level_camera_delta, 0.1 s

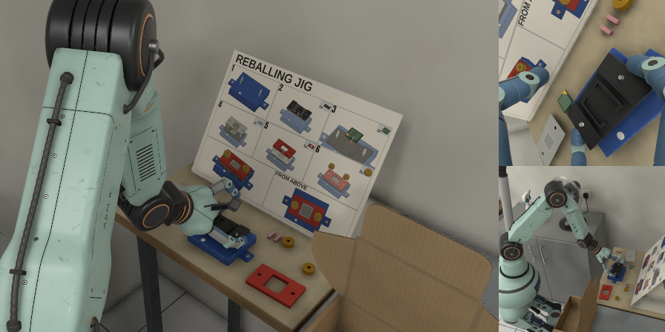R -21 743 839, 51 63 59, -38 78 -50, 96, tips 0 -46 147, 55 26 147, -55 25 147. Camera 1608, 2 59 80, 100 -4 0

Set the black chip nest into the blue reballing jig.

R499505500500500498485t500501499i482496500m518496500
